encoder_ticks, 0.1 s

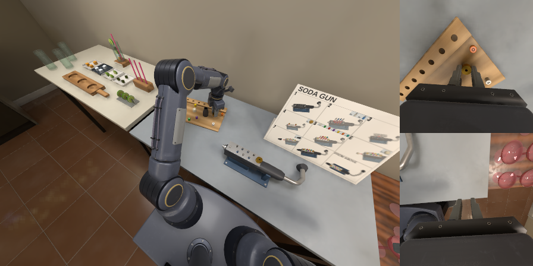R joints -11 -15 -33 108 -28 79 -17, 267 -420 182, 0 0 -100, -1 -100 0, 20. L joints -1 42 -8 76 -16 62 -34, 561 269 32, -1 0 -100, -60 -80 0, 23. Torso joints 496. Base. Head 33 54. Camera 34 39 620, 49 31 -81, 54 -84 0
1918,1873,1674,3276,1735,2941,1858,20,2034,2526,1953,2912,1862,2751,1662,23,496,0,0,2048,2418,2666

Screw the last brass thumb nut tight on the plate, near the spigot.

1918,1873,1674,3276,1735,2941,1858,20,2034,2526,1953,2912,1862,2751,1662,0,496,0,0,2048,2418,2666
